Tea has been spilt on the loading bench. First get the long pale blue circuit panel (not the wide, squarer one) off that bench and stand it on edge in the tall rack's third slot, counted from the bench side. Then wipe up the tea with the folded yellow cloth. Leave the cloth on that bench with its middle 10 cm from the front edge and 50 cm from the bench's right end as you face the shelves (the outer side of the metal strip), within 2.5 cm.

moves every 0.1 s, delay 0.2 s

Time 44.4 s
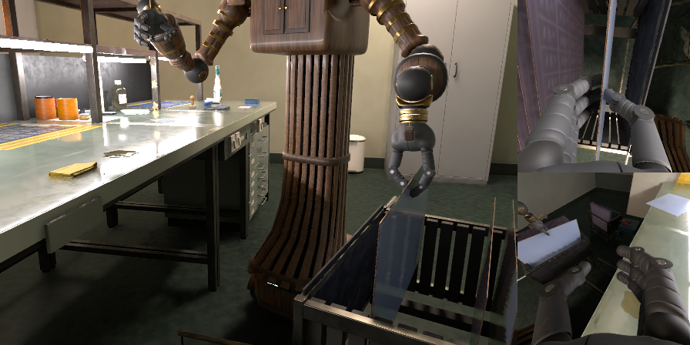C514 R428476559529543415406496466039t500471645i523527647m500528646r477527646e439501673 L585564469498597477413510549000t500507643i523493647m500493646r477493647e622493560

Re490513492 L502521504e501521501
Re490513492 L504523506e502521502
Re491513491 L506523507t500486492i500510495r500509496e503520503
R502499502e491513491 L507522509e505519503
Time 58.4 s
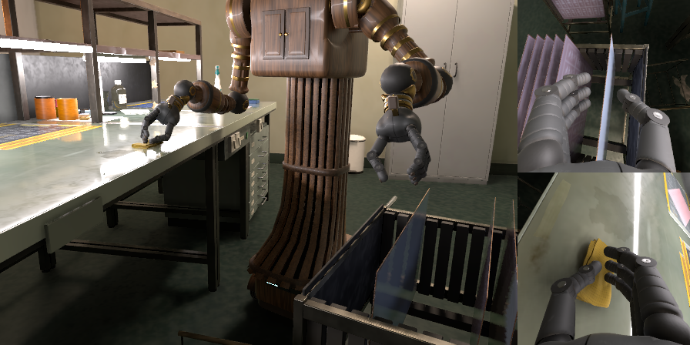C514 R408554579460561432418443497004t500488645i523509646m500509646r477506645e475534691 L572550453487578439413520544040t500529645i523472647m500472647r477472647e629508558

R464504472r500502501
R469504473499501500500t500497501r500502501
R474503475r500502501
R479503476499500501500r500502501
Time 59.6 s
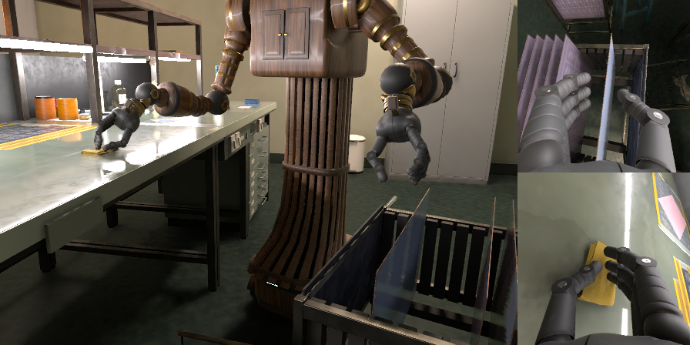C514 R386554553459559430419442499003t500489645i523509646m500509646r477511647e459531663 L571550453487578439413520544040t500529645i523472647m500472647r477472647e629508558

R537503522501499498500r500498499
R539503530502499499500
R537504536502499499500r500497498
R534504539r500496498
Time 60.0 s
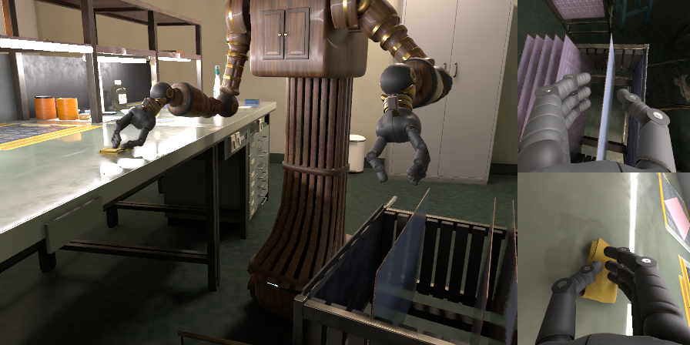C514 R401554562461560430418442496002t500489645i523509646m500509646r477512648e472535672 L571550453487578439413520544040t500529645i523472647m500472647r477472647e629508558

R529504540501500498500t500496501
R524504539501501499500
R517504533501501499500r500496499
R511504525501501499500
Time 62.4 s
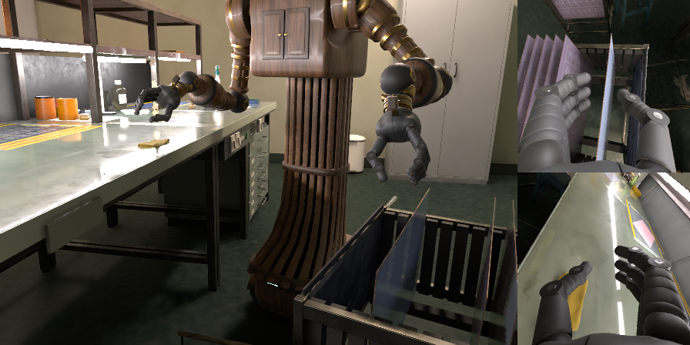C514 R412533578455538420426434511033t500473645i523525646m500525647r477525647e479533697 L571550453487578439413520544040t500529645i523472647m500472647r477472647e629508558

hold
R500500500
hold
R500500500
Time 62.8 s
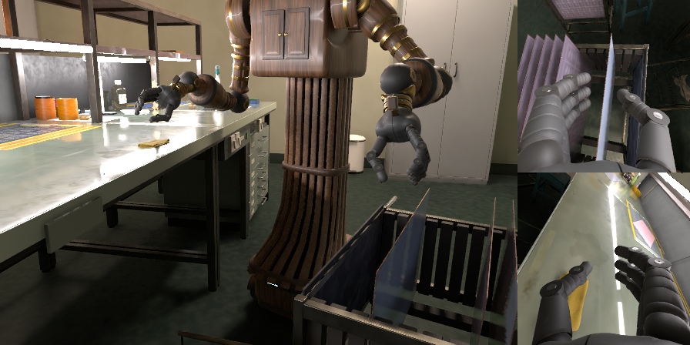C514 R412533578455538420426434510033t500474645i523525646m500525647r477525647e479533697 L571550453487578439413520544040t500529645i523472647m500472647r477472647e629508558

hold
hold
hold
hold
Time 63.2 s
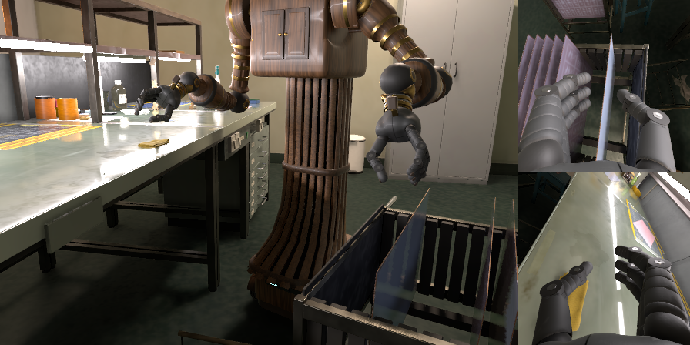C514 R412533577455538420426434511033t500474645i523525646m500525647r477525647e479533697 L571550453487578439413520544040t500529645i523472647m500472647r477472647e629508558

hold
hold
hold
hold
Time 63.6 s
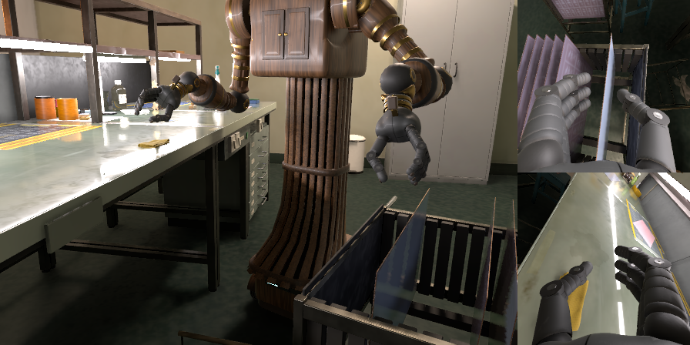C514 R412533577455538420426434511033t500474645i523525646m500525647r477525647e479533697 L571550453487578439413520544040t500529645i523472647m500472647r477472647e629508558

hold
hold
hold
hold
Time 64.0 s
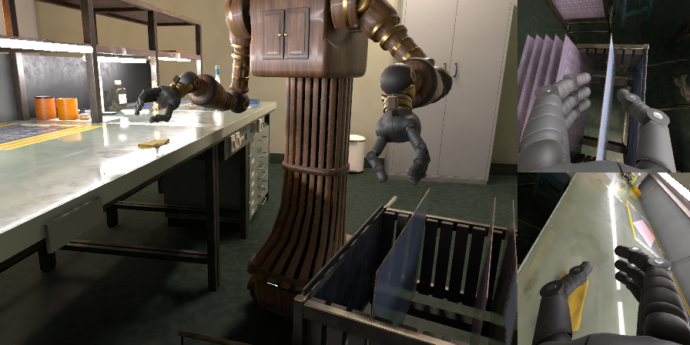C514 R412533577455538420426434511033t500474645i523525646m500525647r477525647e479533697 L571550453487578439413520544040t500529645i523472647m500472647r477472647e629508558

hold
hold
hold
hold
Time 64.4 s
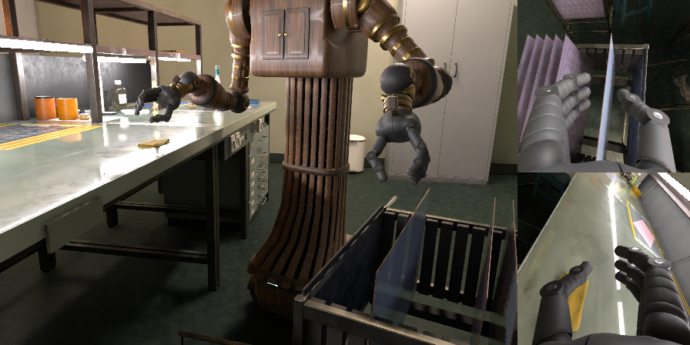C514 R412533577455538420426434511033t500474645i523525646m500525647r477525647e479533697 L571550453487578439413520544040t500529645i523472647m500472647r477472647e629508558

done
